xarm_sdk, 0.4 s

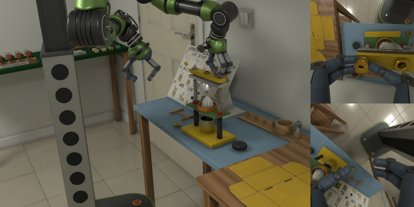R 181 -161 280, 0 0 -100, -91 43 0, 42, tips 0 -30 130, 12 29 131, -12 29 131. L 466 -237 286, 3 -16 -99, -20 97 -16, 21, tips 0 19 129, 12 -18 130, -12 -19 130. Base. Camera -57 -1526 732, 19 91 -37, 97 -23 -7
right.set_servo_cartesian([180.8, -160.7, 280.4, -180.0, -0.1, -115.2])
right.set_gripper_position(282)
right.move_thumb(0.0, -29.9, 129.8)
right.move_index(11.5, 28.9, 131.0)
right.move_middle(-11.5, 29.0, 130.9)
left.set_servo_cartesian([465.9, -236.8, 286.3, -170.5, -0.3, -168.1])
left.set_gripper_position(138)
left.move_thumb(0.0, 19.3, 129.2)
left.move_index(11.5, -17.6, 130.0)
left.move_middle(-11.5, -19.1, 130.2)
base.move(0.0, 0.0, 0.0)

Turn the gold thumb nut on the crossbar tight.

right.set_servo_cartesian([181.1, -160.9, 280.4, -179.9, -0.1, -115.2])
right.move_thumb(0.0, -30.0, 129.7)
right.move_index(11.5, 29.0, 130.9)
right.move_middle(-11.5, 29.1, 130.8)
left.set_servo_cartesian([466.7, -236.2, 286.4, -171.0, -0.1, -230.7])
left.set_gripper_position(40)
left.move_thumb(0.0, 10.4, 125.3)
left.move_index(11.5, -13.2, 128.2)
left.move_middle(-11.5, -13.3, 127.2)
base.move(0.0, -0.2, 0.0)
